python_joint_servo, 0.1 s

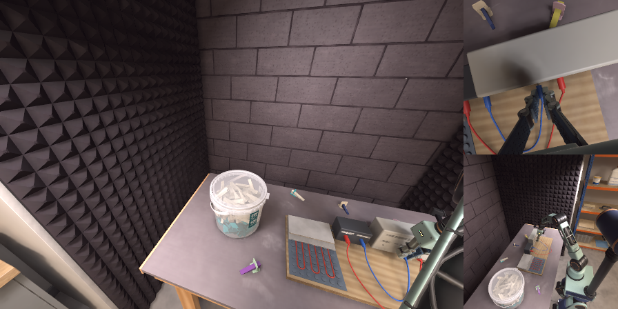R joints 32 36 -16 95 27 44 -63, 472 -365 74, 22 0 -97, 0 -100 0, 11. Torso joints 396. Base. Camera 7 159 658, 84 23 -49, 26 -96 0
arm.servo_j([0.556, 0.633, -0.285, 1.651, 0.471, 0.765, -1.094])
arm.gripper.move(0.011)
torso.move(0.396)
base.move(0.000, 0.000, 0.000)

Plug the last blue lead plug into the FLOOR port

arm.servo_j([0.546, 0.651, -0.284, 1.621, 0.470, 0.770, -1.076])
arm.gripper.move(0.000)
